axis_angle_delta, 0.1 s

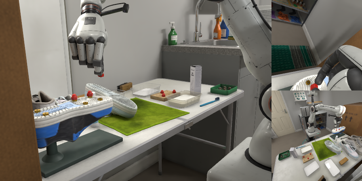R 527 245 919, 1 -1 -100, -70 72 -1, 1, tips 24 50 155, 26 81 157, 9 64 89, -14 61 80, -31 59 73. Base. Camera -112 767 1072, 66 -71 -24, -74 -67 -3

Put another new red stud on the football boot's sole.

position: -1.9 5.7 0.2; rotation: 0.01 0.06 1.00 10.0; gripper: 0.0; thumb: 0.1 0.6 -0.3; index: 0.2 -0.5 -0.3; middle: 0.0 -0.1 0.0; ring: 0.0 0.0 0.0; little: 0.1 -0.1 0.1
base: 0.0 0.0 0.0
